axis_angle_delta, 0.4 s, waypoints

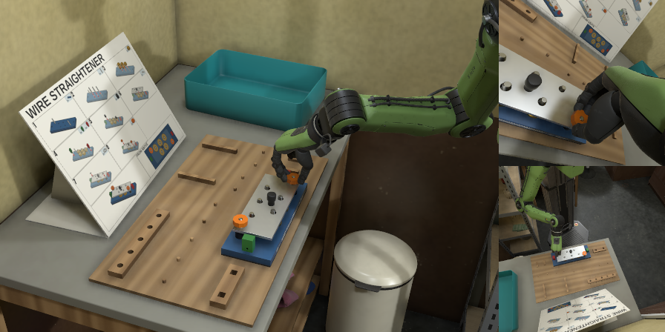R 379 -358 71, -8 -11 -99, 80 -60 0, 19, tips 13 29 124, 24 62 125, 7 65 125, -10 43 56. Base. Camera 570 702 808, -8 -83 -55, -100 8 2

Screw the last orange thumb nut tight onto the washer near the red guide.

position: -0.1 -0.2 -0.1; rotation: 0.32 -0.26 -0.91 7.9; gripper: 0.5; thumb: 1.1 3.6 -1.6; index: -0.2 -1.4 -0.6; middle: -0.2 -1.9 -0.8; ring: 0.0 -0.1 0.1
base: 0.0 0.0 0.0
